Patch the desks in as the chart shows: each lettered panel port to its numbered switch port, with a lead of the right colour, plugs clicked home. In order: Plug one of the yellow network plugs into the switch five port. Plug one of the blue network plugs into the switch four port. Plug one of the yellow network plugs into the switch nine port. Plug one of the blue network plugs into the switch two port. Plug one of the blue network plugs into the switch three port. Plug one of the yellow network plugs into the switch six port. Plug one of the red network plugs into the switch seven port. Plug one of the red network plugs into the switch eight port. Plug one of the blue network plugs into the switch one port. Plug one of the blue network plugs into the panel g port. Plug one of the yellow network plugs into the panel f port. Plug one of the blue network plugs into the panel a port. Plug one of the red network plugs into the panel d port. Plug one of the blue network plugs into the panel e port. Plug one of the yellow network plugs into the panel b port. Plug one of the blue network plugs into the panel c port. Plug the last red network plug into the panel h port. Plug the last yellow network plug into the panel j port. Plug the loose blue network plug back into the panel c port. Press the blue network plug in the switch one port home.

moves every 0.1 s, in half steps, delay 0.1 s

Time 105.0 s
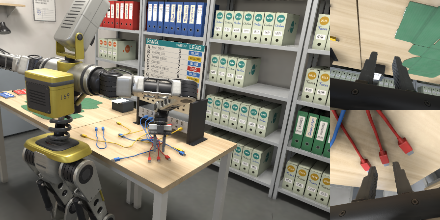C518 R499659563502590456600500503029e523573530 L360624673532587538424500565028e284566611

R499530492
R499522494
R500512498
R500504500502500500471
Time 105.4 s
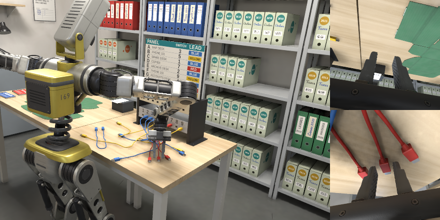C518 R499665561501590456600500503029e522575532 L360624673532587538424500565028e284566611

hold
hold
hold
hold
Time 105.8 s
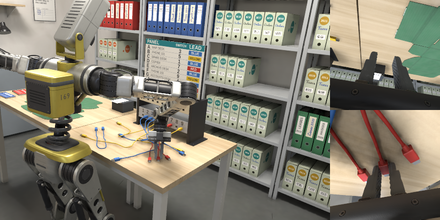C518 R499666561502590456600500503015e522575531 L360624673532587538424500565028e284566611

hold
R500496500
R501482506
R500462512
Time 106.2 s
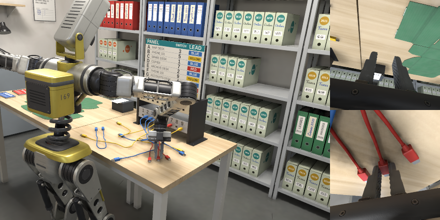C518 R499665561502590456600500503015e522575531 L360624673532587538424500565028e284566611

R500438514
R500422516
R498414518498506500500
R499416520498520500500
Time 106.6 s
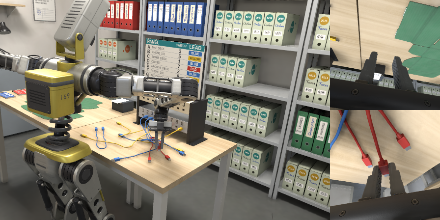C518 R499651565501590457600500502015e523570529 L360624673532587538424500565028e284566611

R497440527498546500500e499478496
R498466533498570500500e500486498
R497484537500584500500e501496490
R497488537500588500500e500498486
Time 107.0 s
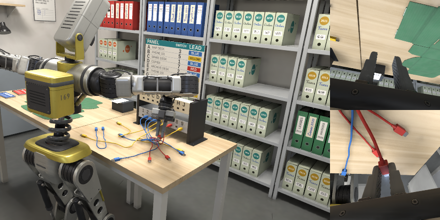C518 R498640571485590459594500465015e523566528 L360624673532587538424500565028e284566611

R499490536500588500500
R501490538500586500500
R501490540502586500500
R501490540502588500500
